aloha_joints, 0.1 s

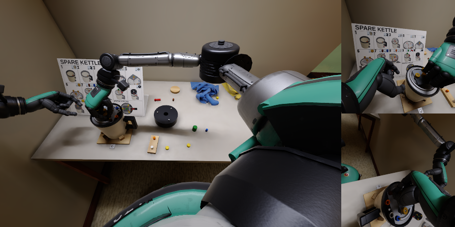R joints 85 28 -91 81 113 -60 -53, 483 14 168, 0 -1 -100, -13 99 -1, 0, tips 18 38 123, 17 52 123, 6 45 76, -10 41 67, -21 40 60. L joints 59 38 -54 67 110 -60 -7, 574 109 182, -34 -62 -70, -87 49 -1, 22, tips 15 -21 124, 15 -72 125, 6 -43 74, -10 -40 66, -21 -39 60. Torso joints 316. Base. Head -32 48. Camera 90 -42 567, 52 -35 -77, -53 -85 3
[1.030, 0.660, -0.938, 1.172, 1.916, -1.048, -0.115, 0.22, 0.015, -0.021, 0.124, 0.015, -0.072, 0.125, 0.006, -0.043, 0.074, -0.010, -0.040, 0.066, -0.021, -0.039, 0.060, 1.488, 0.487, -1.588, 1.417, 1.966, -1.040, -0.931, 0.00, 0.018, 0.038, 0.123, 0.017, 0.052, 0.123, 0.006, 0.045, 0.076, -0.010, 0.041, 0.067, -0.021, 0.040, 0.060, 0.316, 0.000, 0.000, 0.000, -0.558, 0.838]

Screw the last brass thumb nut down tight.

[1.031, 0.659, -0.938, 1.170, 1.917, -1.048, -0.115, 0.23, 0.016, -0.021, 0.124, 0.015, -0.072, 0.125, 0.006, -0.044, 0.074, -0.010, -0.040, 0.066, -0.021, -0.039, 0.060, 1.488, 0.485, -1.588, 1.412, 1.965, -1.039, -0.934, 0.13, 0.017, 0.026, 0.124, 0.015, 0.065, 0.125, 0.006, 0.045, 0.076, -0.010, 0.041, 0.066, -0.021, 0.040, 0.060, 0.316, 0.000, 0.000, 0.000, -0.558, 0.838]
